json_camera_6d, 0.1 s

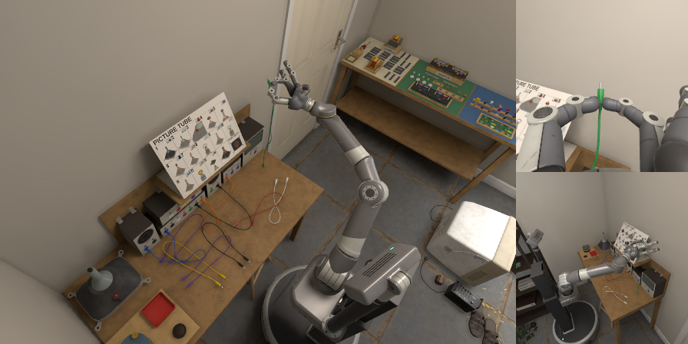R 57 -385 1329, -89 -46 -4, 40 -80 45, 4, tips 0 -16 158, 30 126 156, 0 10 161, -30 126 155. Camera 1460, 7 -59 -81
{"arm": {"position": [0.057, -0.385, 1.329], "rotation": [0.242, -0.377, -0.894, 0.397, -0.802, 0.446], "gripper": 0.004, "thumb": [0.000, -0.016, 0.158], "index": [0.030, 0.126, 0.156], "middle": [0.000, 0.010, 0.161], "ring": [-0.030, 0.126, 0.155]}}

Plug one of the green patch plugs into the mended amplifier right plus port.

{"arm": {"position": [0.054, -0.378, 1.332], "rotation": [0.242, -0.377, -0.894, 0.397, -0.803, 0.446], "gripper": 0.000, "thumb": [0.000, 0.006, 0.142], "index": [0.030, 0.126, 0.155], "middle": [0.000, -0.025, 0.131], "ring": [-0.030, 0.126, 0.155]}}
